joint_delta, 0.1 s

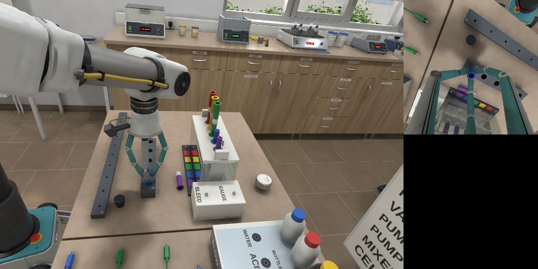R joints 74 59 -98 91 -99 69 139, 495 -303 69, 0 0 -100, 24 97 0, 12, tips 0 -11 200, 12 7 200, -11 6 200. Torso joints 470. Base. Camera 409 -776 526, 37 75 -55, 92 -38 10

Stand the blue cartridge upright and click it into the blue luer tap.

R500500500500500500500488t500511496i485491494m515491493 B500500500
